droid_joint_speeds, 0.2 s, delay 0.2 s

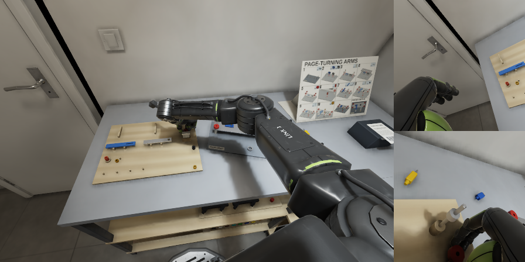R joints 78 19 -97 66 50 -89 113, 610 -188 24, 0 0 -100, 51 -86 0, 19, tips 16 30 124, 23 63 125, 7 64 125, -9 40 60, -21 40 55. L joints -1 120 34 124 106 -71 50, 378 274 375, 0 0 -100, -100 0 0, 96, tips 15 12 123, 21 -106 124, 4 -106 125, -13 -107 122, -28 -104 102. Torso joints 400. Base. Head -23 46. Camera 97 -30 571, 64 -27 -72, -39 -92 0

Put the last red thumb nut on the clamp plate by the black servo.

[0.09, 0.06, 0.06, 0.13, 0.04, -0.12, -0.03, 0.96, 0.000, 0.000, 0.000, 0.000, 0.000, 0.000, 0.000, 0.000, 0.000, 0.000, 0.000, 0.000, -0.001, 0.003, -0.005, 0.00, 0.00, 0.00, 0.00, 0.00, 0.00, 0.00, 0.00, 0.000, 0.000, 0.000, 0.000, 0.000, 0.000, 0.000, 0.000, 0.000, 0.000, 0.000, 0.000, 0.000, 0.000, 0.000, 0.000, 0.000, 0.000, 0.00, 0.00, 0.00]
